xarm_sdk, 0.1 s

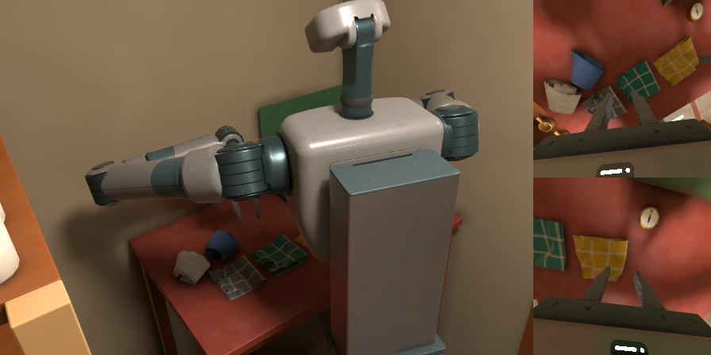R 447 -117 87, -11 -4 -99, 35 -94 0, 56. L 411 190 159, -5 -12 -99, -6 -99 12, 44. Base. Camera -766 358 980, 85 -17 -50, -24 -97 -7
right.set_servo_cartesian([447.2, -117.3, 86.6, -180.0, 6.9, 20.5])
right.set_gripper_position(369)
left.set_servo_cartesian([411.3, 190.4, 159.4, 173.0, 2.3, -4.0])
left.set_gripper_position(295)
base.move(0.0, 0.0, 0.0)

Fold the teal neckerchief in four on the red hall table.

right.set_servo_cartesian([447.3, -117.6, 86.5, -180.0, 6.8, 20.5])
left.set_servo_cartesian([383.3, 199.1, 128.5, 175.6, 7.3, 4.3])
left.set_gripper_position(315)
base.move(0.1, 0.0, 0.0)
